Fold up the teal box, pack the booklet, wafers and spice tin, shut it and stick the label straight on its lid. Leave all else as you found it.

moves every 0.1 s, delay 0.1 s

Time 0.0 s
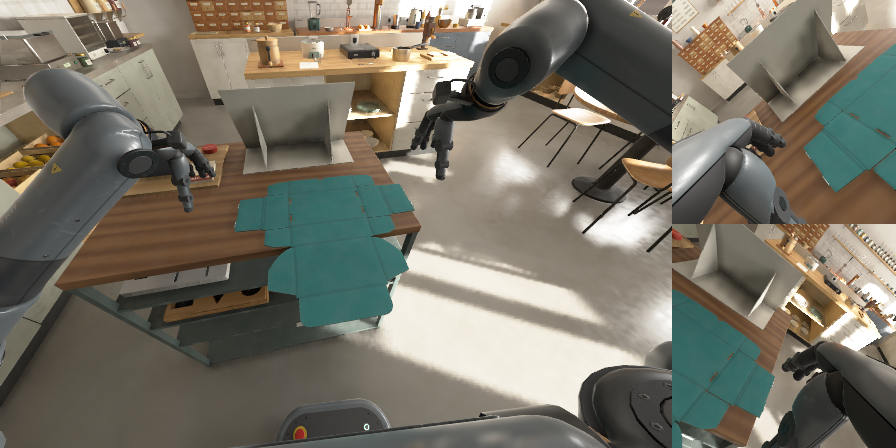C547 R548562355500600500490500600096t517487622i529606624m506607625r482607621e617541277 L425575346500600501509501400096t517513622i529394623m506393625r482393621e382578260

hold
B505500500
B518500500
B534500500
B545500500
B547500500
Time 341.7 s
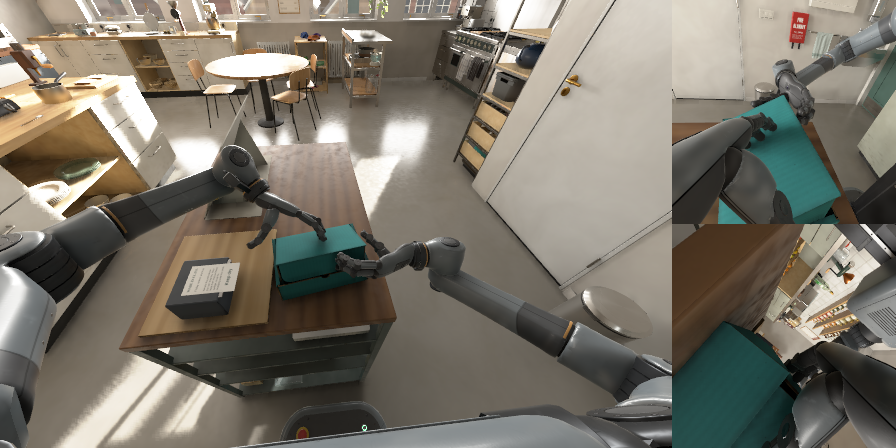C547 R511613333418496556443500418096t517490623i529605624m506603625r482603621e612596256 L472608331507577436404488476096t517537606i532370607m506369607r479369603e397565286

Ri500501499 L500504498
R499502502i500501499
Ri500501499 L501503498
Ri500501499 Lr500503502
Ri500501499
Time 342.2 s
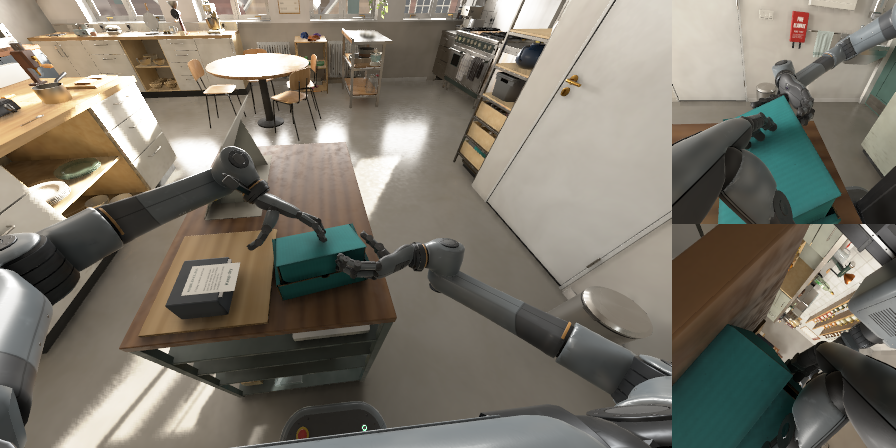C547 R511614333418496556443501418096t517490623i529605624m506604625r482603621e612596256 L472608331507578438404489475096t517537606i532370607m506369607r479369604e396565285

Ri500502499 Lr500504502
R500500501 L500503498499501502500
L500503498501501502500
R500500500 L501504497503501502500
R500500499 L501505496505500503500
R501500498 L501506495506500503500r500503503
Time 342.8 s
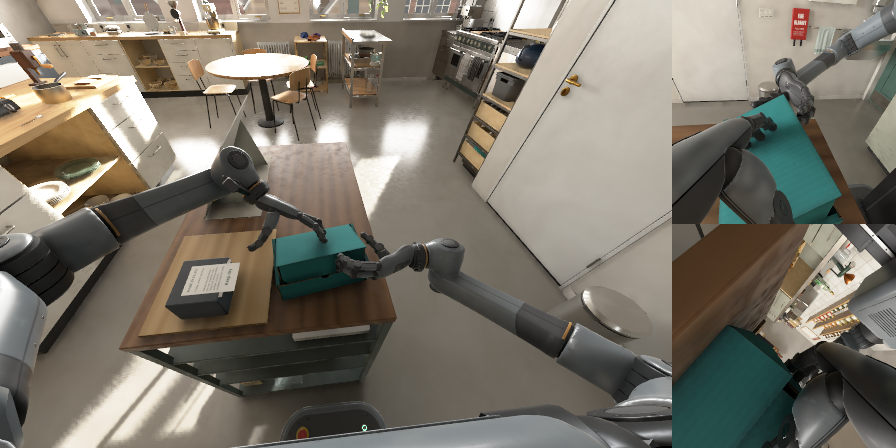C547 R511614333418496557443501418096t517490623i529606624m506604625r482603621e612596256 L473609330506582443404489474096t517537606i532370607m506369607r480370604e394564284

R502499497 L500508495508501504500
R503498495i500501499 L501509495510501505500
R504496493 L501510495511501505500
R505494493i500501499 L501510495512500505500
R506493493i500501500 L500510495513500505500m500500501
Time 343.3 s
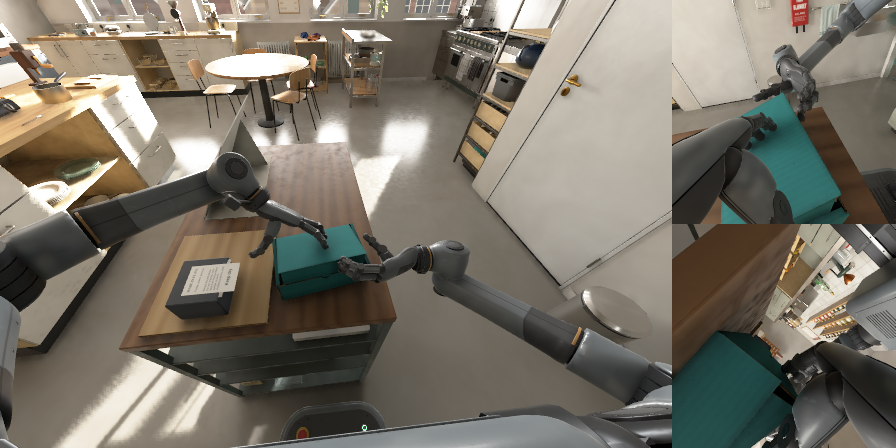C547 R513612330418497557443501418096t517490623i529603625m506604625r482603621e614594253 L473612329501592461405489472096t517537606i532370607m506369607r480370605e390562280

R507490494i500501500 L500510496513500505500
R509488496 L500510497512500505500
R509486496 L500510497512500505500
R509486496 L500510498512500505500m500501501r500501500
R508487497 L500510498511500504500m500502501r500499499
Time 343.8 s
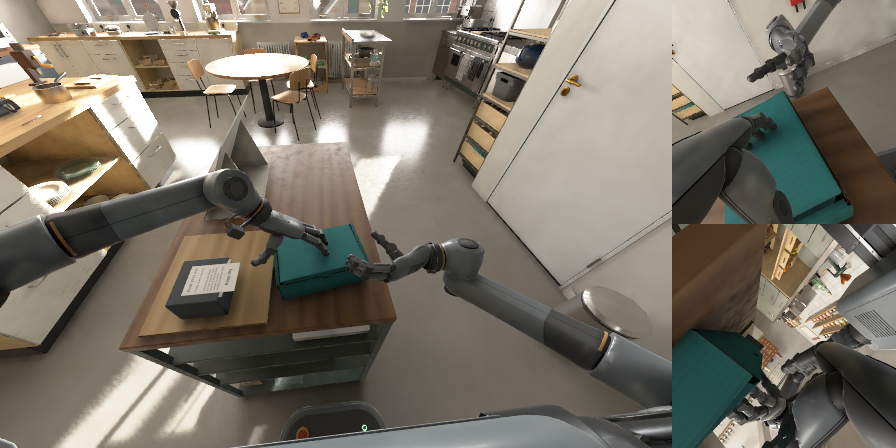C547 R518605327418497557443501418096t517490623i529603624m506604625r482603621e618589249 L473618328494599486406489468096t517537606i532370607m506368607r480372606e386559275

R506489498 L500508499509500503500r500498498
R504493499 L499506499506500502500
L499504500r500498499
hold
R500500500 Lm500503503
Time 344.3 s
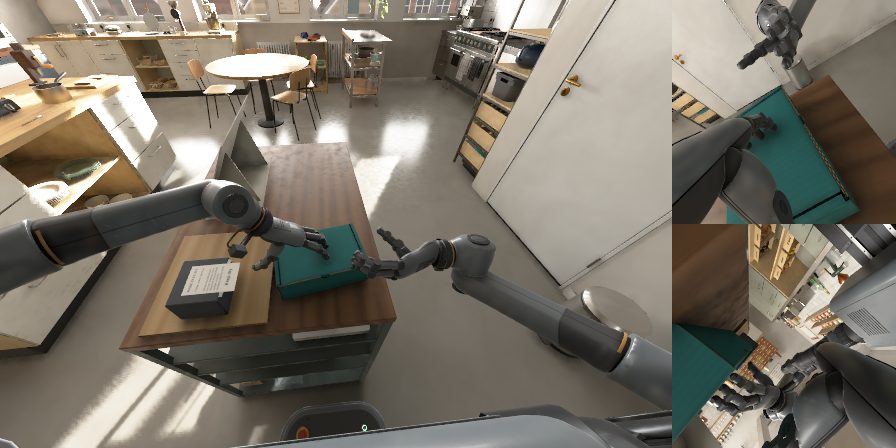C547 R519603327418497557443501418096t517490623i529603624m506604625r482603621e619587248 L473619328492600494406491468096t517537606i532370607m506368606r479369604e384558273

hold
hold
L499503500500500502500m500504502
L499505500501500502500
L499507500502499502500
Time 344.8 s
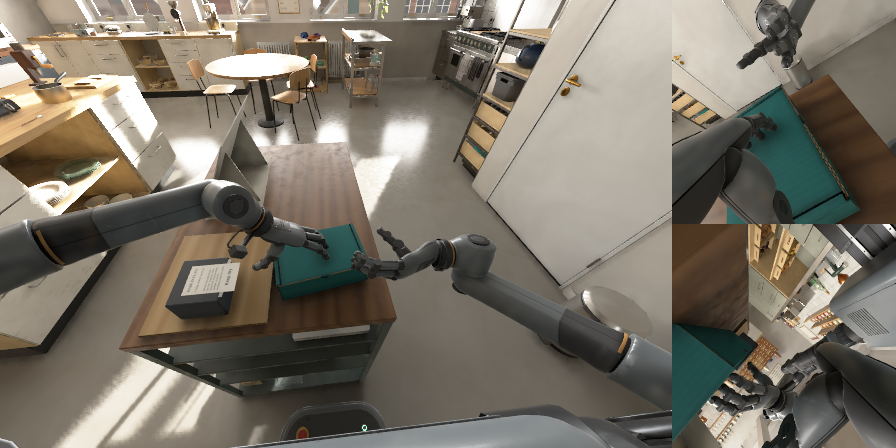C547 R519603327418496557443501418096t517490623i529603624m506604625r482603621e619587248 L474619328492600496406491468096t517537606i532370607m506368607r479369604e384558273

L499508500503499503500
L499509500503500503500
L499510501501500503500m500504503
L498510501500500504500
L498510501m500504504
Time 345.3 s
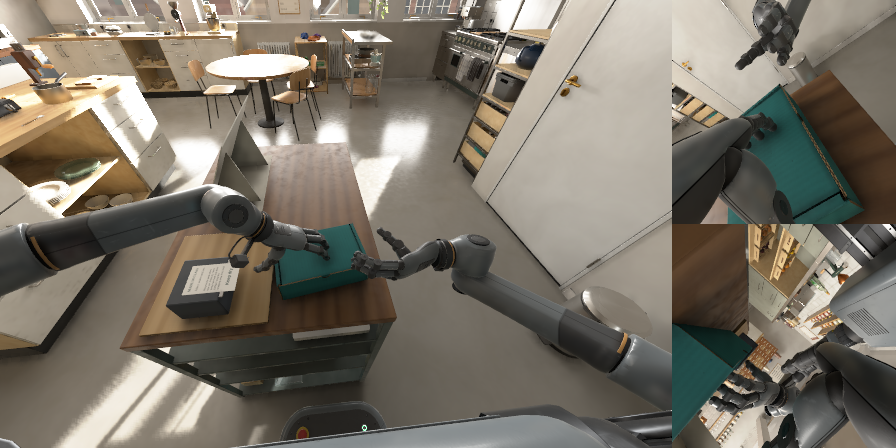C547 R519603327418496557443501418096t517490623i529603624m506604625r482603621e620587249 L474621328492600503406494467096t517537606i532370607m506368606r479369604e383558272

L498509501498499504500
Li500501500m500505505
hold
Lm500506506
L499507501
L499505501
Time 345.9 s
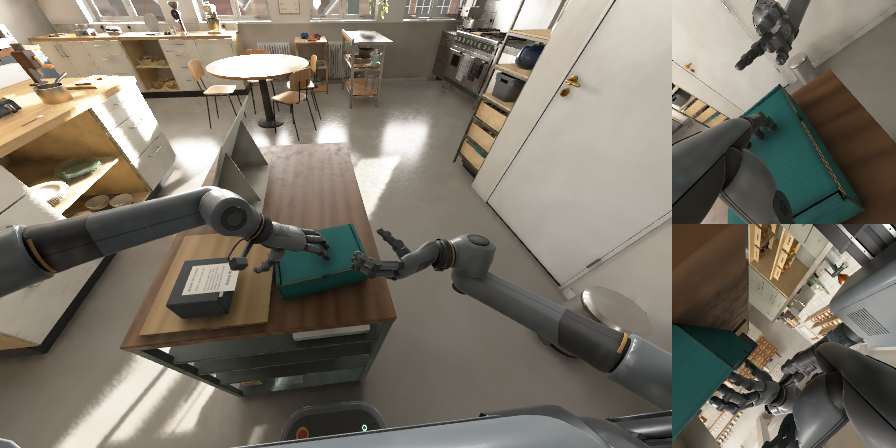C547 R519603327418496557443501418096t517490623i529603624m506604625r482603621e619587249 L474621328493600504406495467096t517537606i532370606m506368606r479369604e383558272

L499502501496500505500
L499498502495500504500m500506505
L499494501
L499491501496499503500
L499490500496499502500
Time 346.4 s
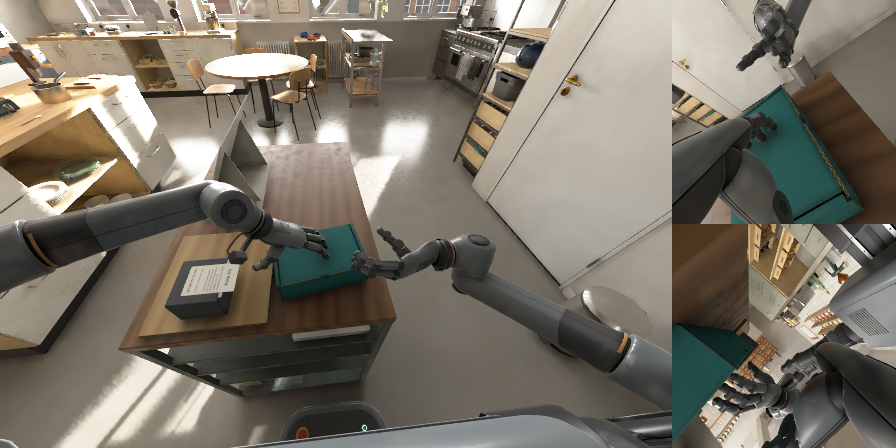C547 R519603327418496557443501418096t517490623i529603624m506604625r482603621e619587248 L473618327490600499406491467096t517537606i532370606m506373611r479369604e384556272

L500491500m500497498
L500494501499500500500m500496496
Lm500496496
hold
hold
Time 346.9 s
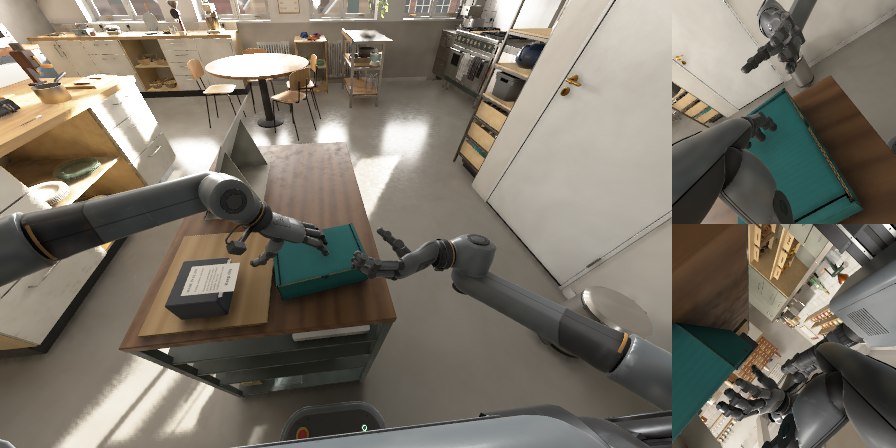C547 R519603327418496557443501418096t517490623i529603624m506604625r482603621e619587248 L473615328490599496406489467096t517537606i532370606m506369607r479369604e384556273

hold
hold
L500500499
hold
L499500499
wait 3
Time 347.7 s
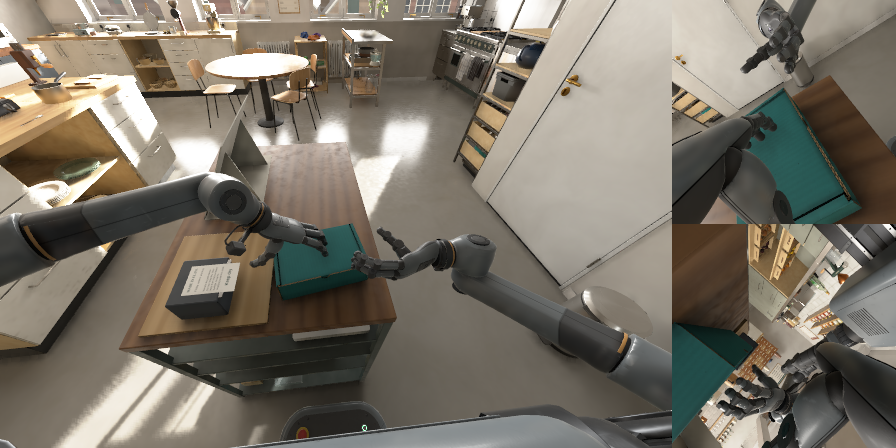C547 R519603327418496557443501418096t517490623i529603624m506604625r482603621e619587248 L473615327490599496406489467096t517537606i532370606m506369607r479369604e384556273

R497499499498500500500t500509501i500496500m500495500r500495500 L499496502
R494498497495501500500t500514501i499490500m500490500r501490500 L496490506500501501500
R489496495490502500500t500514501i499489500m500488500r501488500 L493482511499502502500
R484495494485503501500t500512500m500488500r501488500 L490476515499502502500
R481494494483503501500t500512500i499493499m500488500r501488500 L484476520500502502500
R481494493483503501500t500513500i499490500m500488500r501488500 L477481524
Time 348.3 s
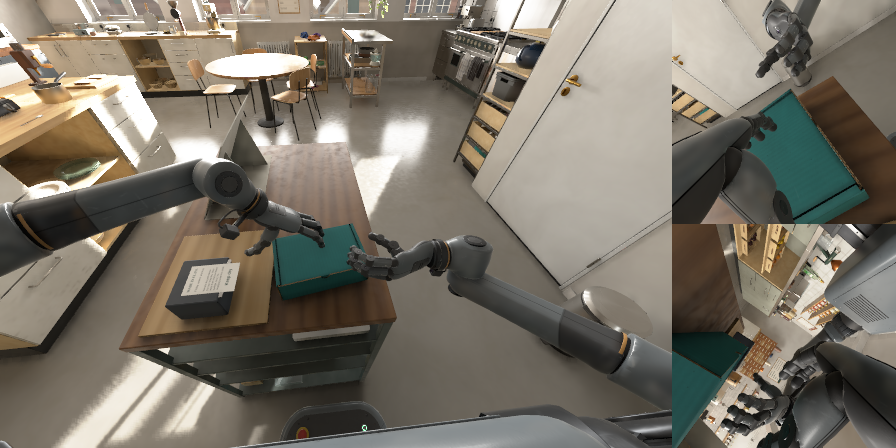C547 R514601325420506559441486421066t517508624i528590625m506589625r484588621e619587249 L469607333487599496406487470096t517537606i532370606m506369607r479369604e385553274

R481494493483503501500t500512500i499489500m500488500r501488500 L472485527
R481494493483503501500t500509500i499489500m500488500r501488500 L469489529
R481494493483503501500t500508500i499488500m500488500r501488500 L469491529
R481494493483503501500t500504500i499488500m500495500r500495500 L471492527
R481494493482503501500t500503500i499494500m500495500r500496500 L477493521
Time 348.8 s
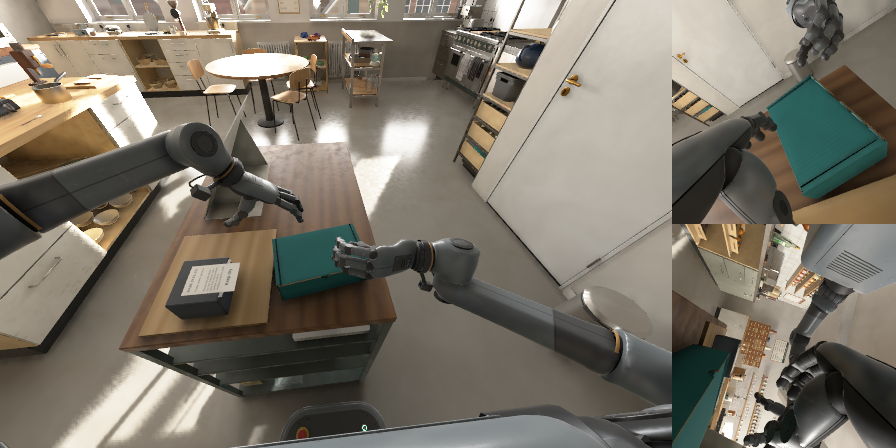C547 R504599321423524559437462433032t517523624i526573625m506570625r485569621e619586252 L454600347487599496405486470096t517537606i532370606m506369607r479369604e386552275

R481494493483503501500t500500499m500499500 L485495513
R481493493483503501500t500507498i500496499m500496499 L493498506
R482493494483503501500t500502500i500498500m500499500
R482494494483503501500t500504499i500497499m500499499 L500500500
R481494494483503501500t501508498i500494498m500497499
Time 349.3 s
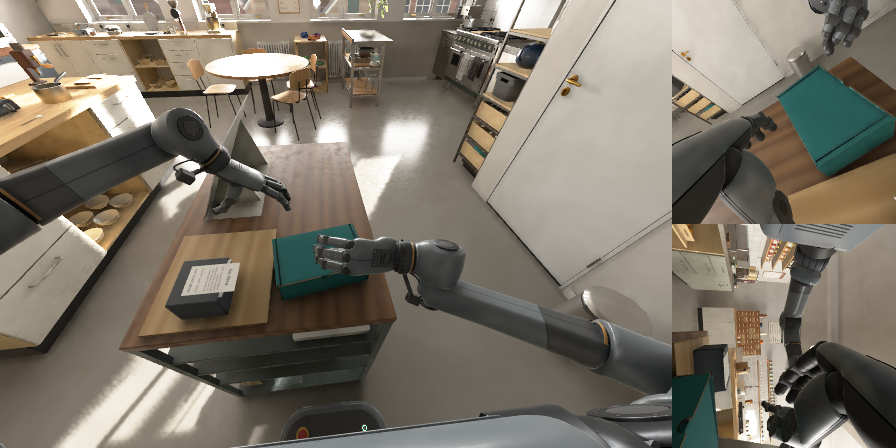C547 R493596317426541553434442452022t517528623i525566625m506566624r486567621e618586258 L448599352487599496406486470096t517537606i532370606m506369607r479369604e386552276

R481494494483503501500t500499500i500501500m500500501
R481494494483503501500m500501501
R481494494483503501500t499495502
R481494494483503501500
R480496496484503501500
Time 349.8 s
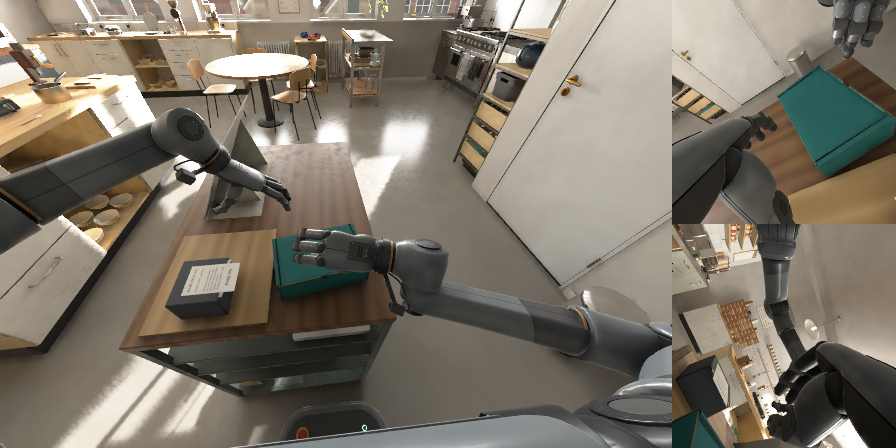C547 R483593314427555541433429477023t517527623i525567624m506567625r486567621e614586267 L448599352487599496406486470096t517537606i532370606m506369607r479369604e386552276

R477498497486502501500
R472504498490501502500
R466510500494501503500
R462515502498500504500
R461517502500500504500
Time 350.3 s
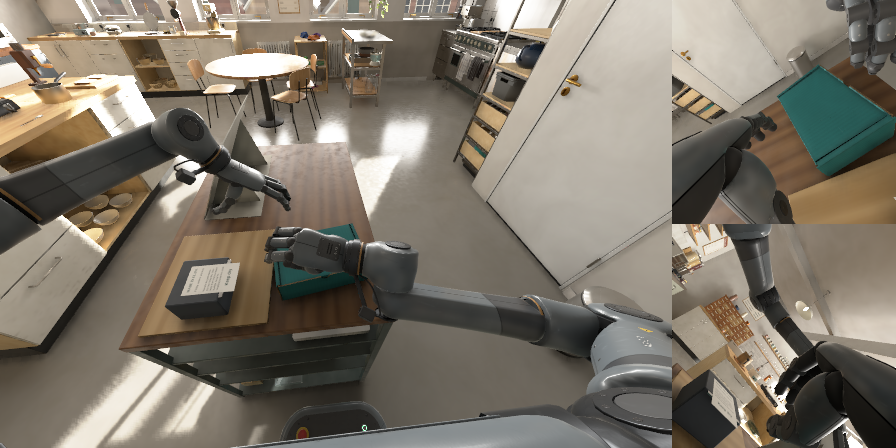C547 R466597313426559532436423494024t517527624i525567625m506567625r486567621e601598276 L448599352486599496406486470096t517537606i532370606m506369607r479369604e386552276

R461518502500500504500
R464516502500500504500
R473512501500500503500
R483508501500500502500
R492504501
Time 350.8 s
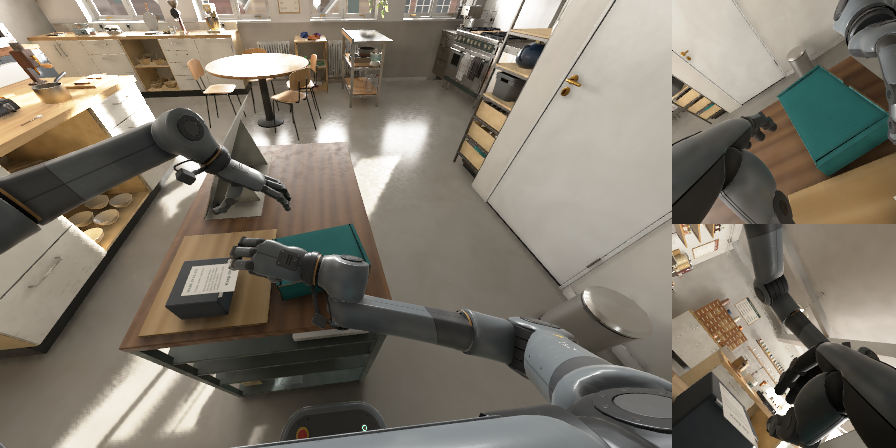C547 R450604314423555531441420494024t517527624i525567625m506567625r486567621e584611275 L449599352487599496406486470096t517537606i532370606m506369607r479369604e386552276

hold
hold
hold
R498504500
R496510500
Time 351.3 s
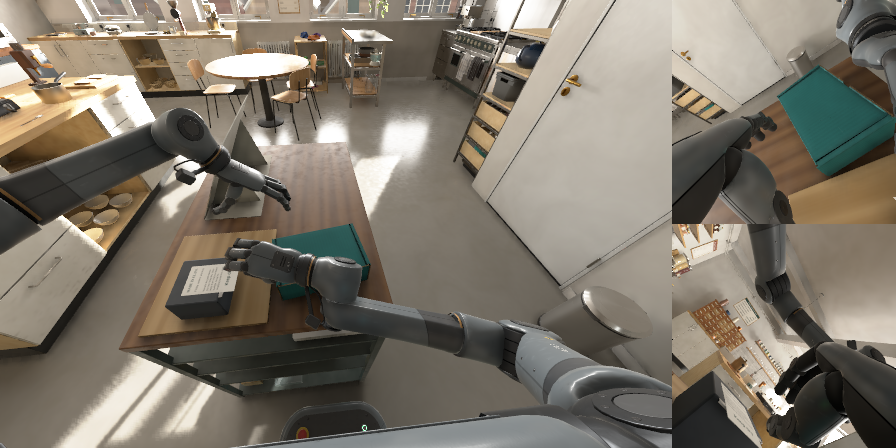C547 R448605314422554531441419494024t517527624i525567625m506567625r486567621e583612275 L448599352487599496406486470096t517537606i532370606m506369607r479369604e386552276

R494515499
R493517499
R493517500
R494514500
R497511500
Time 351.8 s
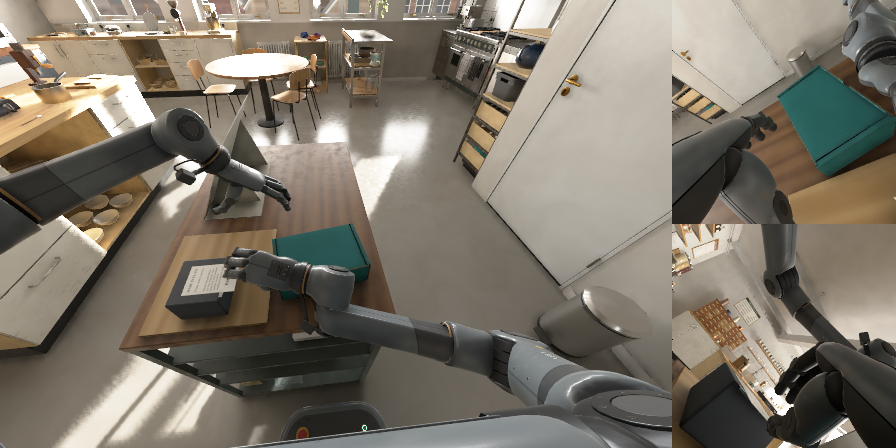C547 R445613314422554532441420494024t517527624i525567625m506567625r486567621e579616272 L448599352487599496406486470096t517537606i532370606m506369607r479369604e386552276

R498507500
R499504500
hold
hold
hold
R497501500
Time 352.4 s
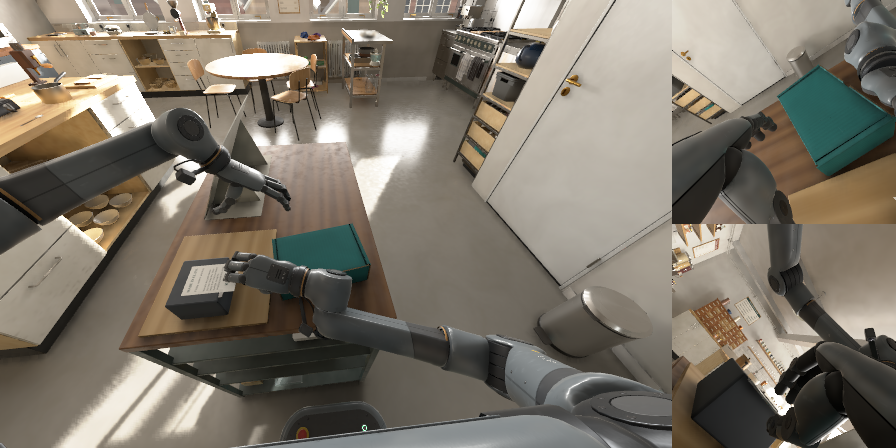C547 R444615314422554532441419494024t517527624i525567625m506567625r486567621e578616271 L448599352487599496406486470096t517537606i532370606m506369607r479369604e386552276

R494502501500499500500
R491502501
R490502501500499500500
R492502501
R494501500
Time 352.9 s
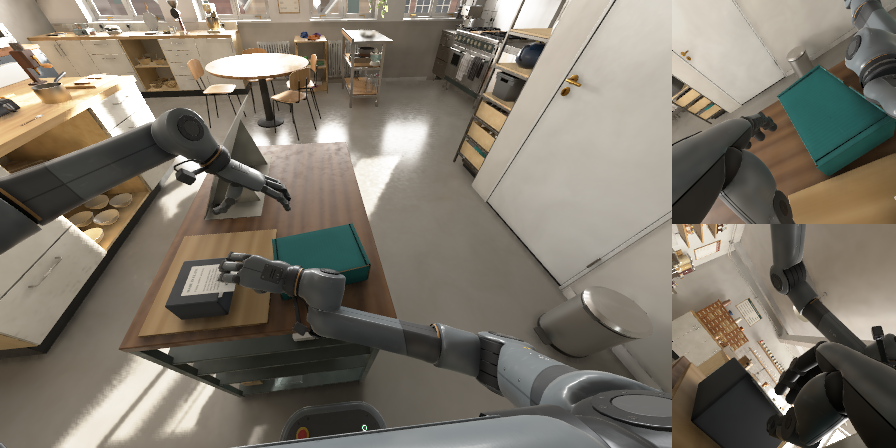C547 R440616315422554530441419493024t517527624i525567625m506567625r486567621e574617272 L448599352487599496406486470096t517537606i532370606m506369607r479369604e386552276

R497500500
hold
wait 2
Rt500506500i500496500m500495500r500495500
hold
Rt500506500i500495500m500494500r500495500
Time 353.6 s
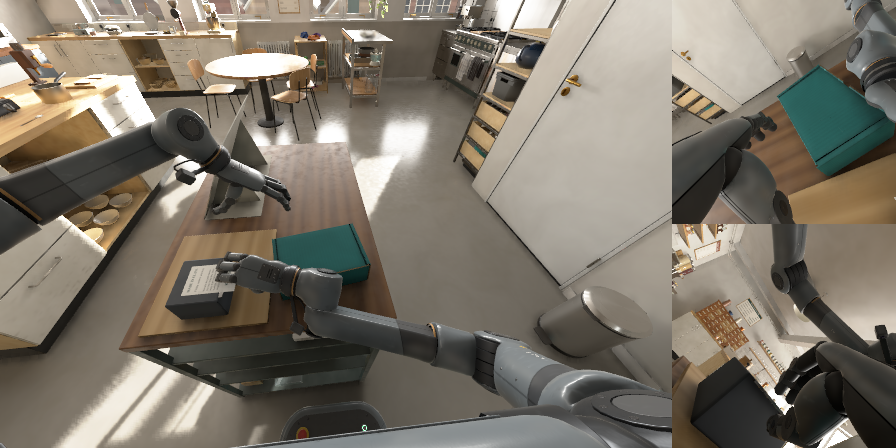C547 R439616315422554530441419493019t517530624i525565625m506564625r486565621e573617273 L448599352487599496406486470096t517537606i532370606m506369607r479369604e386552276

Rt500506500i500495500m500494500r500495500
Rt500505500i500495500m500494500r500495500
Rt500505500i500495500m500494500r500494500
Rt500505500i500495500m500494500r501494500
Rt500506500i500499500m500495500r501494500
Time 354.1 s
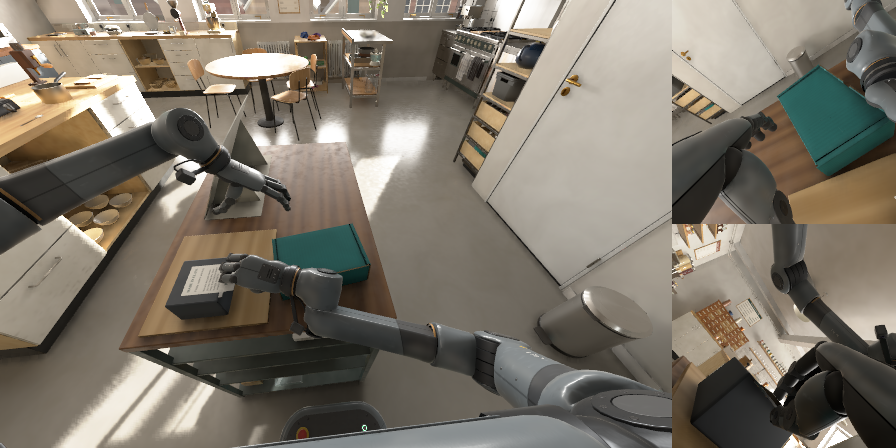C547 R439616315422554530441419493003t517537624i525558625m506555625r487556621e573617273 L448599352487599496406486470096t517537606i532370606m506369607r479369604e386552276

Rt501506498i500497499m500499499
Rt502511495i500494497m500497497
Rt502514493i499491496m500495496
Rt501512495
Rm500494497
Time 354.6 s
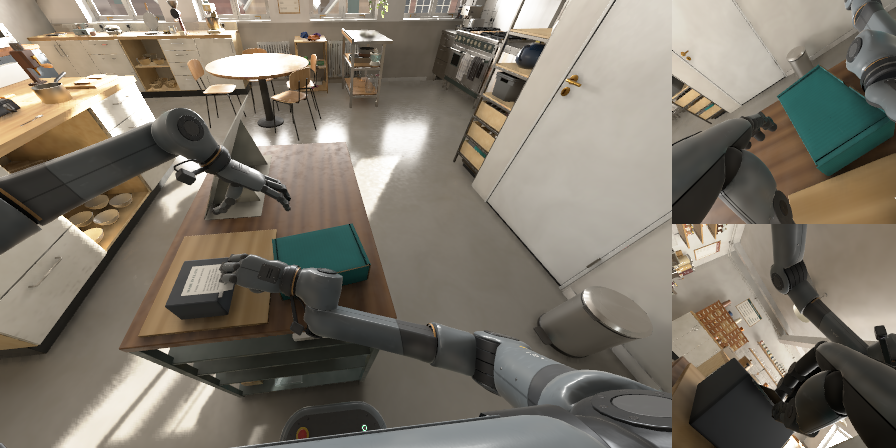C547 R439616315422554530441419493000t517542622i524557624m506555625r487552621e573617273 L448599352487599496406486470096t517537606i532370606m506369607r479369604e386552276

hold
hold
hold
Rt501510496
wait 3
R501498500
R501495500
R502491500r500497499
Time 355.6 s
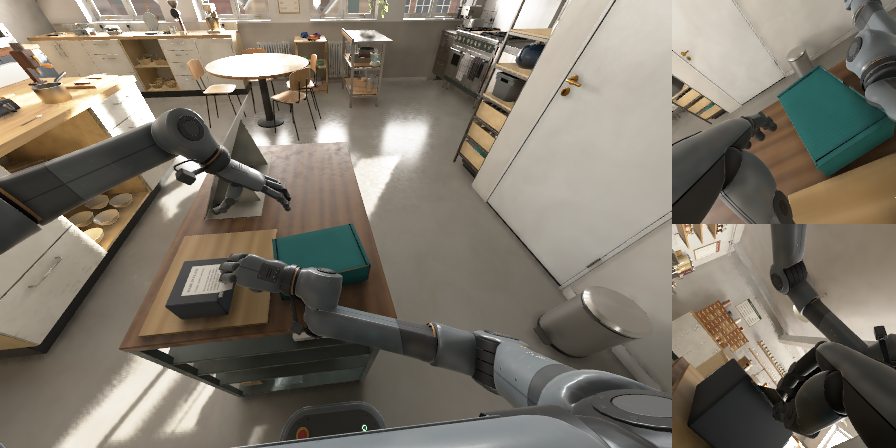C547 R439615315422554530441419493000t517542622i524556624m506554624r487552621e574617273 L449599352487599496406486470096t517537606i532370606m506369607r479369604e386552276

R504487500
R504483500t501507498i500494498m500496498
R505478500t501505499i500495499m500497499r500499499
R507474501
R508471501
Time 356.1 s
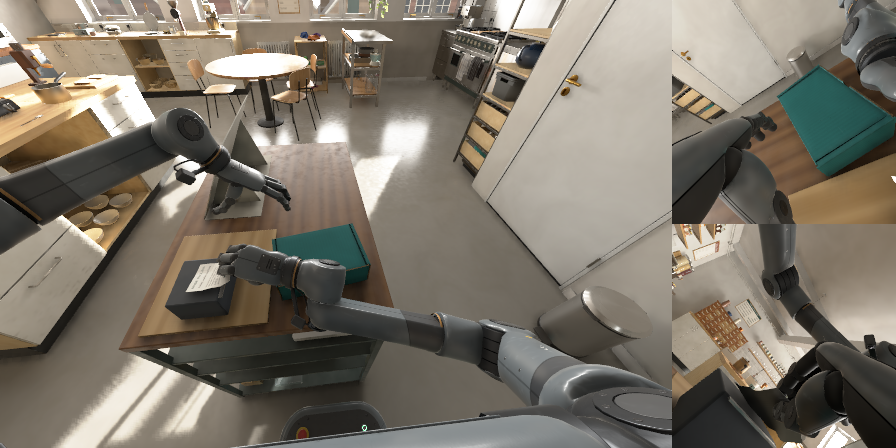C547 R442604315422555530441420493000t517542623i524556624m506554624r487549620e577613278 L448599352487599496406486470096t517537606i532370606m506369607r479369604e386552276

R509469501
R509470501t501507498i500495498m500496498
R507475501
R505481501
R503490501
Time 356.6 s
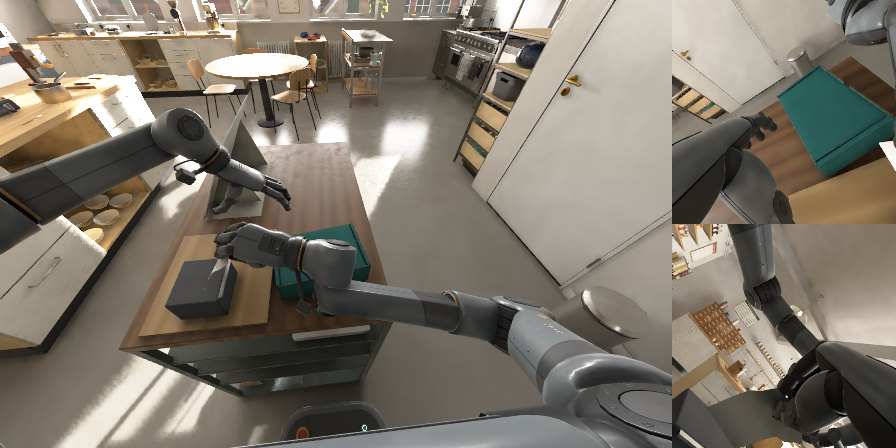C547 R446591315422555530441420493000t517542623i524556624m506553624r487550620e582605285 L448599352487599496406486470096t517537606i532370606m506369607r479369604e386552276

hold
hold
hold
R500499499500502500500
R500499499500505499500
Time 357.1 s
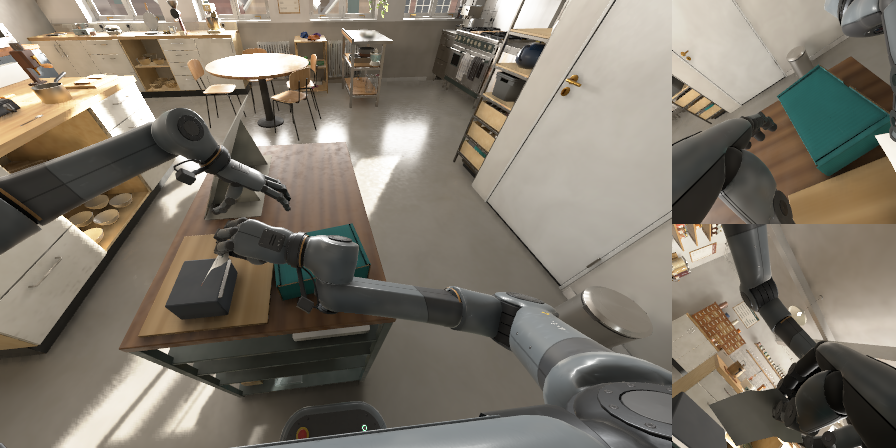C547 R446590315422555531441420494000t517542623i524556624m506553624r487550620e582605285 L448599352487599496406486470096t517537606i532370606m506369607r479369604e386552276

R501498498499510498500
R502497497499514497500
R502496497500516496500
R501495497500516496500
R501495497500516496500e479514487
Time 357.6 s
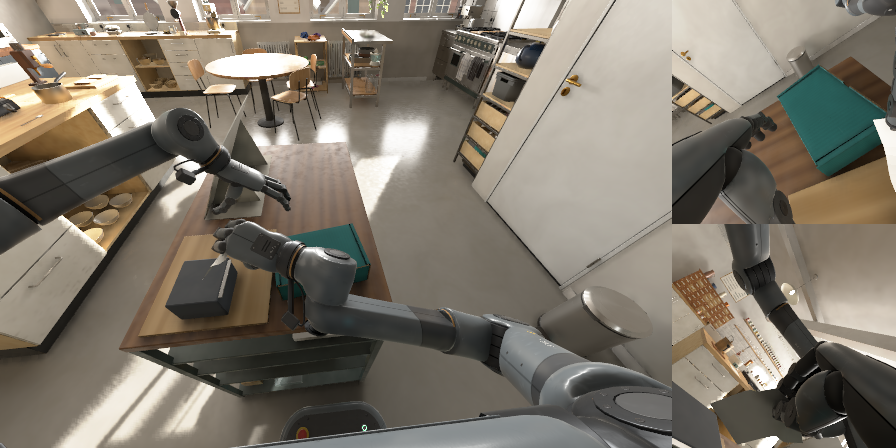C547 R447589315435559548437423509000t517542623i524556624m506553624r487550620e575614277 L448599352487599496406486470096t517537606i532370606m506369607r479369604e386552276

R502496498500517496500
R503497499500517497500
R506498499501517498500i500494498m500495498
R510499501502516500500
R514501503503516503500m500496498
